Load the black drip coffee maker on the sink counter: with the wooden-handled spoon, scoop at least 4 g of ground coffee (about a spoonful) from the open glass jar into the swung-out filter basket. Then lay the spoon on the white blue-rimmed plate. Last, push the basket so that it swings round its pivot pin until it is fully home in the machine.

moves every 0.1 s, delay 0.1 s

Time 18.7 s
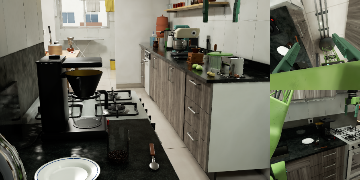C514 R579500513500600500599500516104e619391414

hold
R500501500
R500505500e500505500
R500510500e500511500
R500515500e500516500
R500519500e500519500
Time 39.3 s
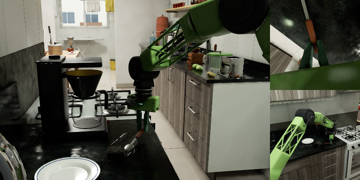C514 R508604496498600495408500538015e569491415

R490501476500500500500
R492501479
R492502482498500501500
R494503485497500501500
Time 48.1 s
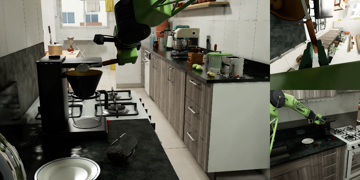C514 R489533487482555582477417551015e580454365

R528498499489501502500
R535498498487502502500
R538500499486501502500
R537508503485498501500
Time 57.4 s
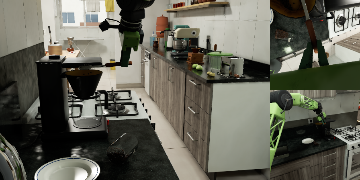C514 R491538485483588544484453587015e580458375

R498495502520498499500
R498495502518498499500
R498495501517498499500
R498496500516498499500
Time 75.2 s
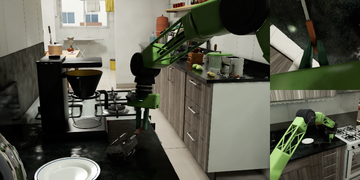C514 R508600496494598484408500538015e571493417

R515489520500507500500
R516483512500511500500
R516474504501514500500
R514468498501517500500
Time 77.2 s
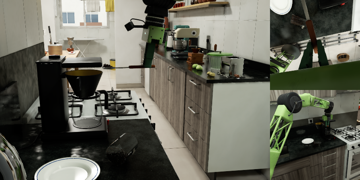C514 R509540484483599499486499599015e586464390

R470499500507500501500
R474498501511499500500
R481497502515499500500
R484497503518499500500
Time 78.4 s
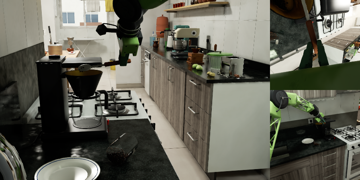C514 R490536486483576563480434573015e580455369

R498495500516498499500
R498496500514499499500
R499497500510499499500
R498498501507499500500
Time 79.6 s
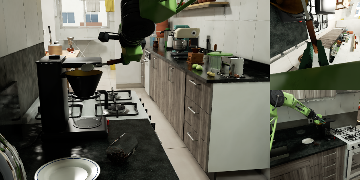C514 R494533486482560578478420556015e582453364

R536501501486501502500
R537509505485498501500
R538516509485496500500
R533525513487493499500
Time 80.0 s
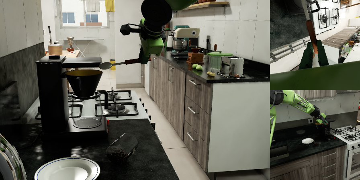C514 R509535488481574565480433571015e592449364

R527532516490490498500
R523537518491488498500
R520540518490487497500
R517540518490486496500
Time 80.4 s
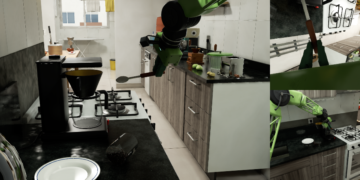C514 R521549494474583549467445576015e597451373

R513546519489484495500
R509552521488481493500
R503557521487479491500
R494557518486478490500
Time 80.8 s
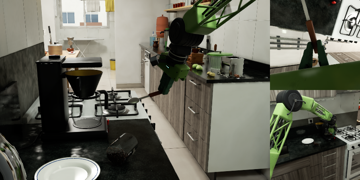C514 R526569503473592527443462573015e596461391

R487553513487477489500
R480550509488477487500
R475546503490478486500
R473536492495481486500
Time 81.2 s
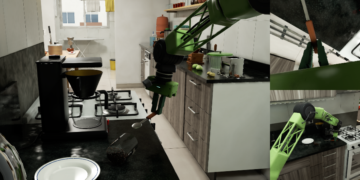C514 R519592508485599502417487554015e584481413

R474525482500486488500
R478512472505492491500
R483505468507497495500
R487499467505499498500
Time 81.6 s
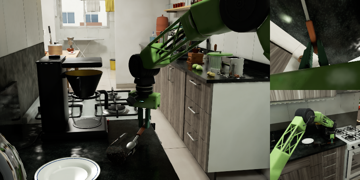C514 R509602500501600501408500539015e570490414

R488500471
R489503475499500500500
R491504477497500501500
R492508481494500502500
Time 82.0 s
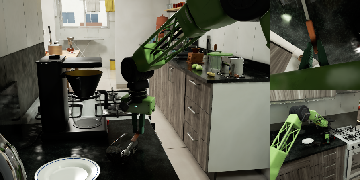C514 R504602487501600504408500538015e567484406

R493512485491500503500
R496511490491500504500
R498508495493501504500
R499504498496501502500
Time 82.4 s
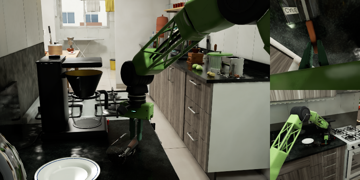C514 R502606482497600492408500538015e566486407

R499502499497500501500
R500500500496500501500
R500500500495500502500
R500499500494500503500
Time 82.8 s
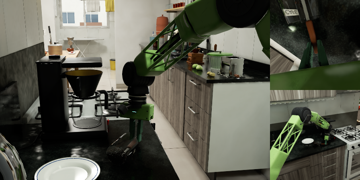C514 R502607481495599487408500539015e566488409

R500497501494500503500
R501494503
R502492504
R503490505501500499500
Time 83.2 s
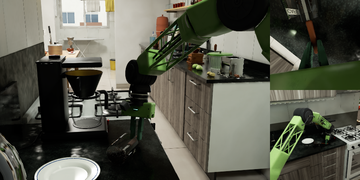C514 R502605482492598480408500539015e567490412

R503490507503500499500
R502493505503500499500
R502495503502500499500
R503498501
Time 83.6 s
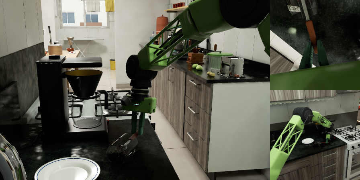C514 R503601484493598484408500539015e568488411

R504499499
R499500501
R492500503
R495500502
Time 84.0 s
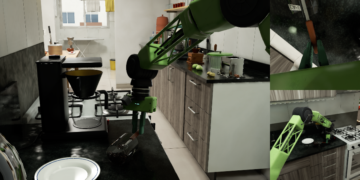C514 R503601485493598484408500539015e569488411

R502500499
hold
R501500499
hold
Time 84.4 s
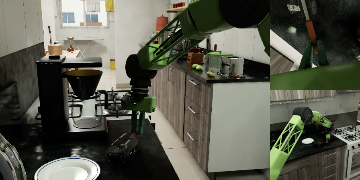C514 R503601485493598484408500539015e568488411

hold
hold
R502500503
R503500507
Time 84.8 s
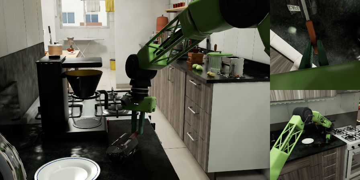C514 R503601485494598484408500538015e568488411

R505500513
R507500518
R511499525
R512498528
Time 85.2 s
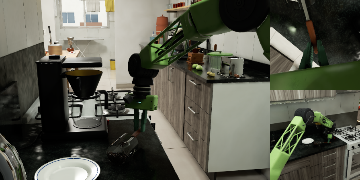C514 R506601491494598484408500538015e569490414

R513497529500501500500
R514495527500503500500
R516489520500507500500
R517482512501510500500
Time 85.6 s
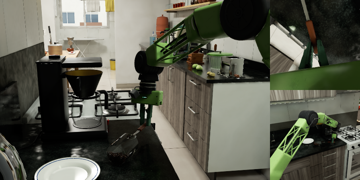C514 R511599503493598484409501541015e572495421

R516474504501514500500
R514469498500517500500
R511465494500518500500
R508463492500517500500
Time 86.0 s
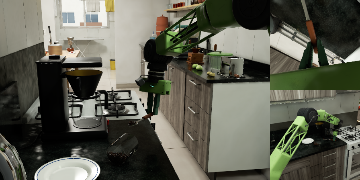C514 R518588504490599486420500560015e579489419

R505462491500516500500
R503461490499516500500
R500461489499516500500
R497462488500516500500
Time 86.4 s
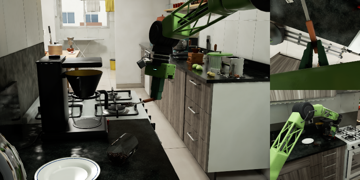C514 R520571500487598489437500578015e584480411

R496463486500516500500
R495463484500516500500
R493463482500516500500
R491464481500517500500
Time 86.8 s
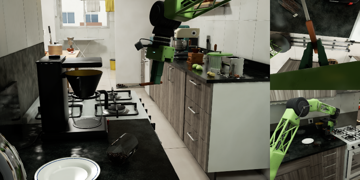C514 R518555494484599493458500591015e587472402

R490468480500517500500
R488473481500516500500
R482480483500512500500
R476486487501509500500
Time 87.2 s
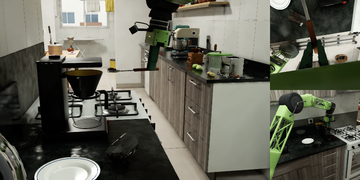C514 R513542485483599497481500598015e588465393

R471493493502505500500
R469496496504502501500
R470499500507500501500
R474498500511499501500
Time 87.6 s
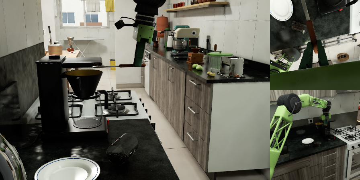C514 R501539483483598503487495599015e582465390

R480498502515499500500
R485498503519499500500
R489496504522499500500
R492495504523499499500
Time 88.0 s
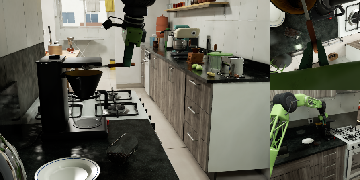C514 R493539484483595525486473595015e579463383

R495495505524498498500
R496494504525497498500
R497494503523497499500
R498494501520498499500
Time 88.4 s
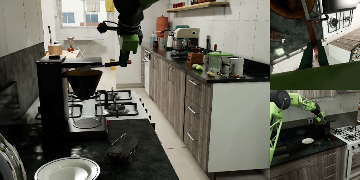C514 R490536486483582555482443580015e580457372

R498496502518498499500
R498495501517498498500
R498495501516498498500
R498497500514498499500
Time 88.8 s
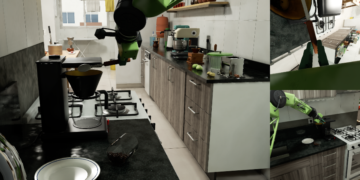C514 R490534486483565574478424562015e580454366

R498498500511499500500
R499498500507499500500
hold
R500499500
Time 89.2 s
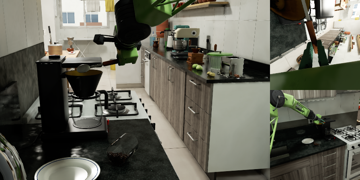C514 R489533486482555582477417551015e580454364

hold
hold
R508499500497501500500
R517498500494501501500
R528497501490502502500
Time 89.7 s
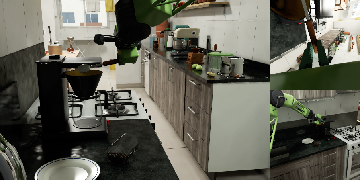C514 R490533486482556581477418552015e581453364

R535498501486502502500
R538502502485501502500
R538509505485498501500
R537516508486495500500
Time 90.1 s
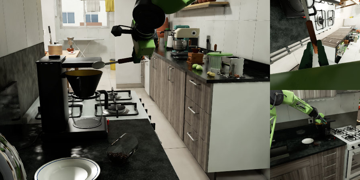C514 R504533487482569571481427566015e590450364

R532526513487492499500
R527533516489490498500
R523538518490489498500
R520539518491487497500
